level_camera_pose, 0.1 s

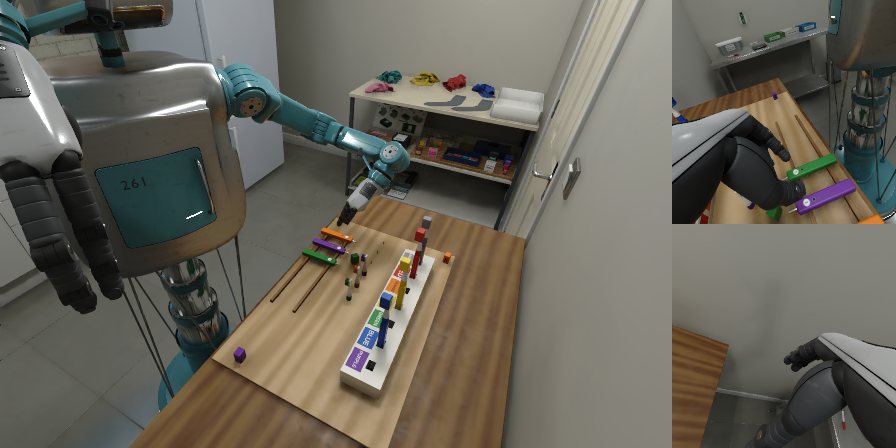R -187 178 206, 0 100 0, 58 0 -82, 96, tips 15 -12 123, 21 106 124, 4 106 125. L 37 583 793, -41 89 18, 40 -1 92, 17, tips 15 -24 124, 15 -69 125, 7 -44 74. Base. Camera 732, 2 61 80, 100 -3 0
R453544301500600500558500418096t500500500i500500500m500500500 L509646448459589518540499592017t500500500i500500500m500500500 B500500500

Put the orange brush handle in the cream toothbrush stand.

L508654457450583525543499590018i499499500m500500499
